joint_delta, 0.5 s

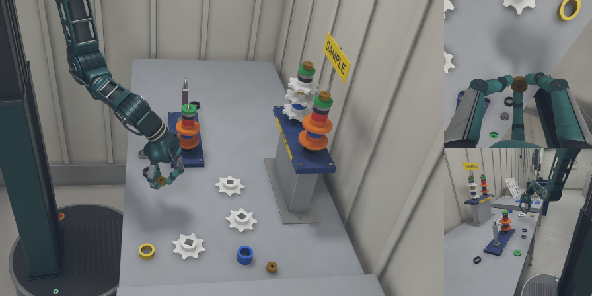R joints 66 11 88 32 -75 123, 296 -346 111, -1 -1 -100, -98 19 0, 25, tips 0 -18 152, 20 11 152, -18 10 152. Torso joints 831. Base. Camera 158 -1297 995, 24 75 -62, 97 -24 9

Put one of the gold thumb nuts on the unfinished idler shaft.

R370466675520342527485t500505498i493495497m507496497 B500500500
